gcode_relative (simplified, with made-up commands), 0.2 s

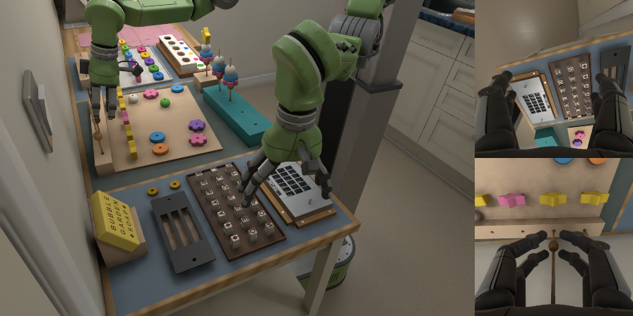R 653 -13 115, 25 1 -97, -3 100 0, 18, tips 18 -18 145, 18 17 145, -18 15 145, -18 -17 145. L 347 425 148, 0 0 -100, 98 -18 0, 126, tips 18 74 147, 18 -74 147, -18 -74 147, -18 74 147. Base. Camera 581 799 576, -27 -72 -64, -94 34 2

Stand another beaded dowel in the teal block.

T1 G91 G1 X1.2 Y0.1 Z-1.9 A0.0 B0.0 C0.0 S17.2
T1 M100 (thumb) -0.8 4.5 0.5
T1 M100 (index) 0.0 -3.6 1.1
T1 M100 (middle) 0.0 -3.8 0.9
T1 M100 (ring) 0.0 3.6 1.0
